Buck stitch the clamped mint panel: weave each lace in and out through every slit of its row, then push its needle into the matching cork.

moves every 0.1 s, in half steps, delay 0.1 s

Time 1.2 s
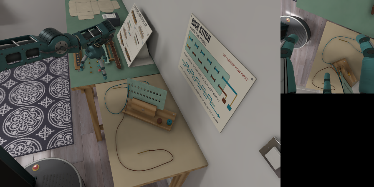C548 R451676452500600500600500510148t500416653i573542653m427542653e426606405

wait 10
R504498501501500498500
R514494509504504495500
R533486521510508489500
R555476531517514480500
R575462541526520473500
R588448545532524466500
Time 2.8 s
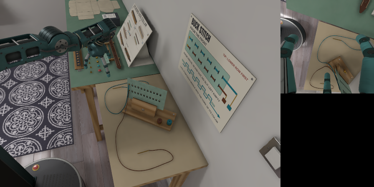C548 R458673456509599507600491504148t500416653i573542653m427542653e427604404

R597430544535526463500
R599414538537528464500
R595404531539528464500
R586400521538528466500
R572404513535524469500
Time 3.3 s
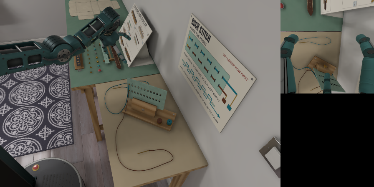C548 R484653468543585530589464473148t500416653i573542653m427542653e429611400

R556414503530520474500
R539434498523514480500
R523458499514508488500
R510480501508504494500
hold
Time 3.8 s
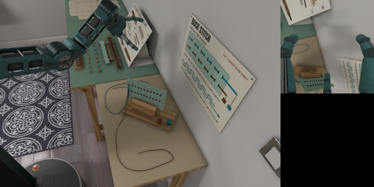C548 R498632469564566540575457450148t500416653i573542653m427542653e431615397

hold
R511506487500506500500t500504500i497498500m503498500
R523512469501514503500t500509500i492495500m508495500
R535518450505524504500t500512500i490494500m510494500
R544524434507530504500t500510500i491495500m509495500
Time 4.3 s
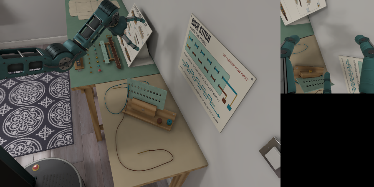C548 R501633467567565537572458445142t500421653i569540653m431540653e431617395

R550530417509538505500t500507500i491495500m509495500
R554534404512544508500t500505500i491495500m509495500
R552536393514546509500t500505500i491495500m509495500
R547536387515548507500t500506500i491495500m509495500
R541536385517550506500t500507500i490494500m509495500
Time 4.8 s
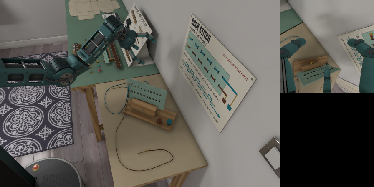C548 R514641443572567519550469419111t500434653i554531653m446531653e433627385

R536536383519550506500t500508500i490494500m510494500
R528536381519550506500t500508500i490494500m510494500
R520534378521550507500t500508500i490494494m510494495
R512532378523550505500t500508500i490494490m510494490
R507532376524550504500t500509499i490494485m510494485
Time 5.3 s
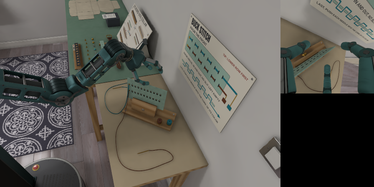C548 R523650411571570497509487401079t500446653i538522651m461522652e431640370

R498532375527550502500t500512494i490494489m510494489
R492530375527550500500t500512490i491495494m510494494
R484526379528548499500t500511487i491495498m509495498
R479522388528546499500t500512489i490494499m509495499
R478518405526540498500t500509494i494496500m505497500
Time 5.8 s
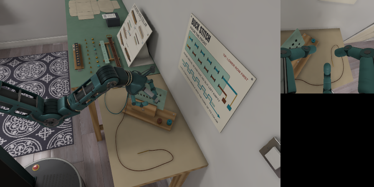C548 R522658378565574484464512407043t500464643i523513637m477513637e423652356

R478514424521532499500t500507498i496497500m505497500
R484508446515524499500t500505500i497498500m504498500
R488504465511516497500t500505500
R493504483504508499500t500506500
Rt500506500
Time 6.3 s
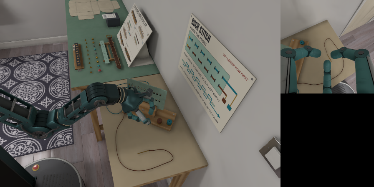C548 R517662359562576482442529424023t500476637i515509636m485509637e416658348

Rt500505500
Rt500501499i498499499m502499499
Rt500502500i499500500m501500500
R501500498t500502499i497499499m503498498
R501500496t500505498i495497497m505497497 B500500501
Rt500501500i501501500m499501500 B500500502
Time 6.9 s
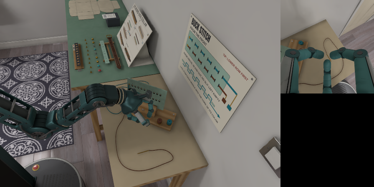C548 R516662358562576481441529425015t500483636i513508636m487508636e415659348

R501500498500502500500 B500500503
R501500498i503502502 B500500504
R499498496 B500500505
R500498494 B500500506
R501500490500502500500 B500500506
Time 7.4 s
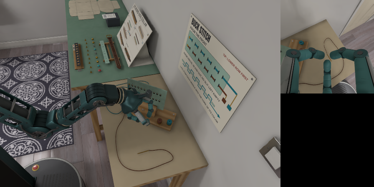C548 R516662359562576481441529425016t500484636i514508636m486508636e415659349

R502502488 B500500507
R501500485500502500500 B500500507
R501500485500502500500 B500500508
R502500484500504500500 B500500509
R502500482500504500500 B500500510
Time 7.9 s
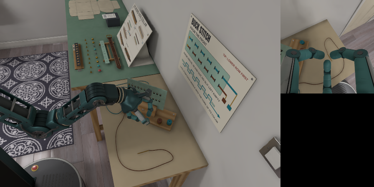C548 R516662360562576482442529424016t500484636i514508636m486508636e415659349

R503500480500504500500 B500500511
R503500480500504500500 B500500511
R502500477500504500500 B500500512
R502500473500504500500 B500500513
R502500473500504500500 B500500514
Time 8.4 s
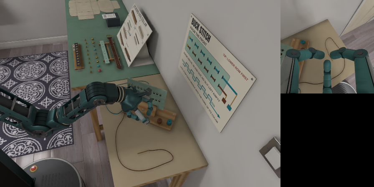C548 R516662361562576482442529424016t500484636i514508636m486508636e415659350

R503500473500506500500 B500500514
R505500469500506500500 B500500514
R504500467500506500500 B500500515
R504498467500506500500 B500500516
R505498467500506500500 B500500517
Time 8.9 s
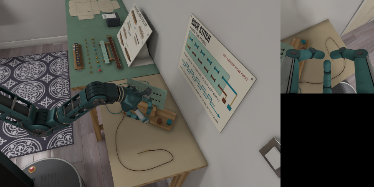C548 R516662362562577482442529424016t500484636i514508636m486508636e415659351

R503500466500506500500 B500500517
R504500462500506500500 B500500518
R504500462498506499500 B500500518
R506500460498508499500 B500500519
R505500459500508500500 B500500520
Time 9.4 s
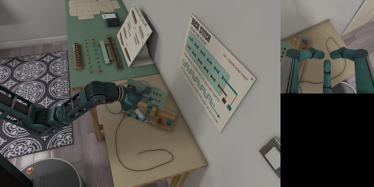C548 R516662363562576483443529423016t500484636i514508636m486508636e415659352

R506500457500508500500 B500500520
R507500457500508500500 B500500520
R507500455500508500500 B500500521
R506500454500508500500 B500500522
R505500453500508500500 B500500522
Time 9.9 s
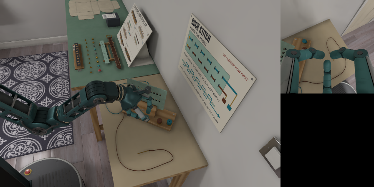C548 R516662363562576483443529423016t500484636i514508636m486508636e415658353

R506500453500508500500 B500500522
R506498450500510500500 B500500523
R507498450500510500500 B500500523
R506500449500510500500 B500500523
R507500447500510500500 B500500524
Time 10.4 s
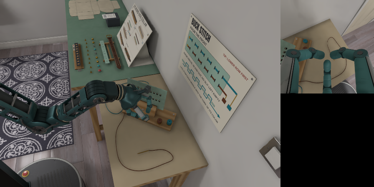C548 R516662364562576483443529423016t500484636i514508636m486508636e414658354

R507500447498510499500 B500500525
R507500448498508499500 B500500525
R507500447500510500500 B500500524
R507500444500510500500 B500500524
R507500443500510500500 B500500525
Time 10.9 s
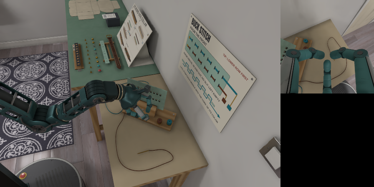C548 R516662365563576483444529423016t500484636i514508636m486508636e414658355

R508500443500510500500 B500500526
R508500445500510500500 B500500526
R507498444500510500500 B500500525
R507498442500510500500 B500500525
R507500441500510500500 B500500526
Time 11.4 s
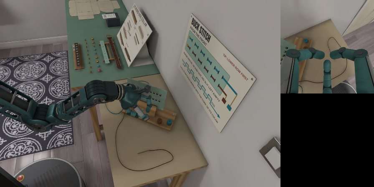C548 R516662365563576484444530423016t500484636i514508636m486508636e414658356

R506502442498510501500 B500500526
R508500442498512501500 B500500526
R509500443500512500500 B500500526
R507500442499510498500 B500500526
R507500441499510498500 B500500526
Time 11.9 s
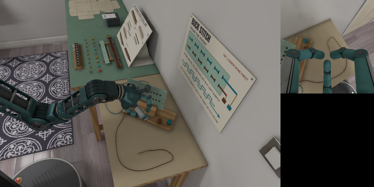C548 R516662365562577484444529423016t500484636i514508636m486508636e413657357

R508500441500510500500 B500500526
R508500442500510500500 B500500526
R508500441500512500500 B500500526
R507500442500512500500 B500500526
R508498442500510500500 B500500525
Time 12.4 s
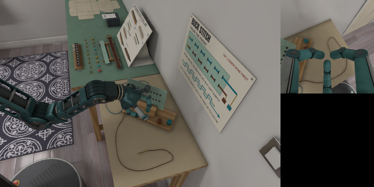C548 R516662365563576484444529423016t500484636i514508636m486508636e413657357

R508498443500510500500 B500500525
R508500442500510500500 B500500525
R507500443498510501500 B500500525
R506500444498510501500 B500500524
R507500444500510500500 B500500524
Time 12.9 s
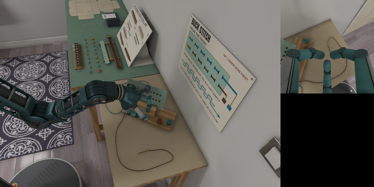C548 R516662364562576484444529423016t500484636i514508636m486508636e412656358

R508500444500510500500 B500500524
R507500445500510500500 B500500524
R507500446500510500500 B500500523
R506500447499510498500 B500500523
R507498449499510498500 B500500522
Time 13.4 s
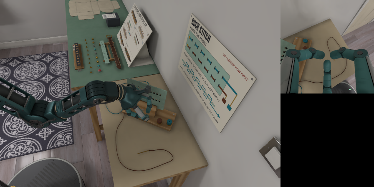C548 R516662364562577484444529423016t500484636i514508636m486508636e412655358

R506500449500510500500 B500500522
R507498450500510500500 B500500522
R506500450500508500500 B500500521
R507500450500508500500 B500500520
R506500451500508500500 B500500520
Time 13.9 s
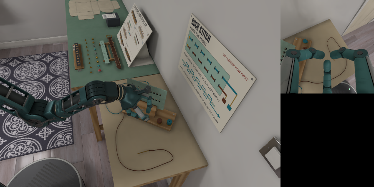C548 R516662364562576483443529423016t500484636i514508636m486508636e412654359

R505500453498510500500 B500500520
R504500456498508500500 B500500520
R505500458500508500500 B500500519
R505500456500508500500 B500500518
R506500456500508500500 B500500517
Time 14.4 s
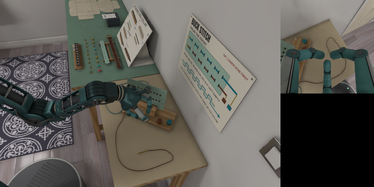C548 R516662363562576483443529423016t500484636i514508636m486508636e411654359

R505498459500508500500 B500500517
R506498461500508500500 B500500516
R505500463500506500500 B500500516
R503500463500506500500 B500500515
R503500463500506500500 B500500514
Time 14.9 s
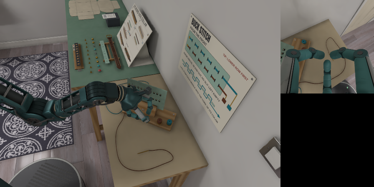C548 R516662362562576483443529423016t500484636i514508636m486508636e411653359

R504500465500506500500 B500500513
R505500467500506500500 B500500513
R503500470500506500500 B500500512
R504500472500506500500 B500500511
R502500474498506500500 B500500511
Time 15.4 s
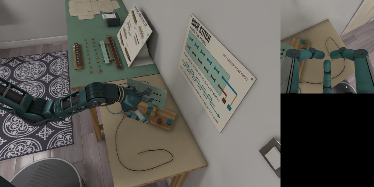C548 R516662361562577482442529424016t500484636i514508636m486508636e411652359

R502500474 B500500510
R503500476500504500500 B500500509
R503498476500504500500 B500500509
R503498480500504498500 B500500508
R503500480500504498500 B500500507
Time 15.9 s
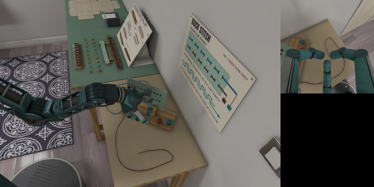C548 R516662360562577482442529424016t500484636i514508636m486508636e411652358

R501500482500504500500 B500500506
R502500484 B500500506
R502500486500502500500 B500500505
R502500486500502500500 B500500504
R500500488500502500500
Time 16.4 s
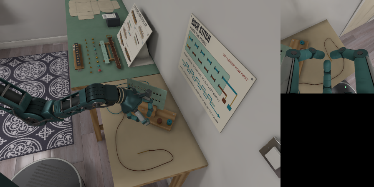C548 R516662359562576481442529424016t500484636i514508636m486508636e411652358

R500500492500502500500 B500500502
R500500494500502500500
hold
hold
B501500499
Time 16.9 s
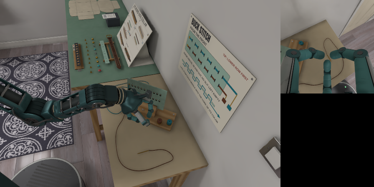C548 R516662358562576481441529425016t500484636i514508636m486508636e411651358

R498500496 B503500498
R498500494 B504500496
R498500496 B504500495
R496500496500498500500 B505500494
B507500494
